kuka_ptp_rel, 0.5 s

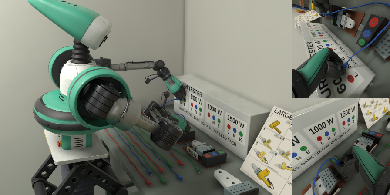R joints 57 2 -85 81 1 -87 157, 531 118 866, 56 45 -69, 53 -84 -12, 5, tips 14 33 124, 16 62 126, 6 43 74, -10 40 66, -21 39 60. L joints 71 51 -66 56 104 -57 -117, 656 388 924, 62 20 -76, 4 96 28, 7, tips 15 -31 124, 15 -62 125, 7 -43 74, -10 -40 66, -21 -39 59. Torso joints 291. Base. Camera -221 -1143 1559, 38 86 -34, 91 -41 -2

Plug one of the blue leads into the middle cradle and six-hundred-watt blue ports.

R: PTP_REL {A1 1.78, A2 -2.08, A3 0.72, A4 -1.58, A5 3.63, A6 -3.67, A7 -5.04}
R: GRIP(7.9)
R: SET_thumb({thumb_x -1.9, thumb_y 3.3, thumb_z 0.1})
L: PTP_REL {A1 -5.69, A2 6.40, A3 2.01, A4 10.10, A5 2.34, A6 9.10, A7 -3.13}
L: GRIP(7.7)
L: SET_thumb({thumb_x -0.3, thumb_y -2.6, thumb_z -0.4})
L: SET_little({little_x 0.4, little_y 1.0, little_z 0.7})
SET_base({forward 0.2, left 0.1, turn_left 0.00})
